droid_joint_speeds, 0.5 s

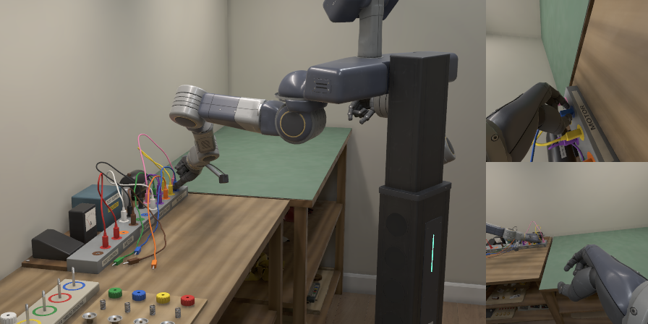R joints 89 55 -37 82 105 -107 -7, 361 -421 242, 0 72 -69, 97 17 17, 14, tips 15 26 124, 15 67 126, 6 44 74, -10 41 66, -21 39 60. L joints 18 91 -125 70 28 -27 34, 689 89 48, 61 36 -70, -50 87 1, 1, tips 12 -41 122, 15 -69 126, 7 -45 63, -10 -43 56, -22 -42 51. Torso joints 587. Base. Camera -1033 1570 681, 67 -70 -24, -72 -69 0

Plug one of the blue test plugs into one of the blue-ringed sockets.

[0.00, -0.01, 0.00, 0.01, 0.00, 0.00, 0.00, 0.85, 0.000, 0.000, 0.000, 0.000, 0.000, 0.000, 0.000, 0.000, 0.000, 0.000, 0.000, 0.000, 0.000, 0.000, 0.000, 0.02, 0.24, 0.06, 0.29, 0.22, -0.17, -0.03, 0.86, 0.004, 0.033, 0.005, 0.000, 0.008, -0.002, 0.000, 0.005, 0.019, 0.000, 0.006, 0.016, -0.001, 0.003, 0.010, 0.002, 0.000, 0.000, -0.002]
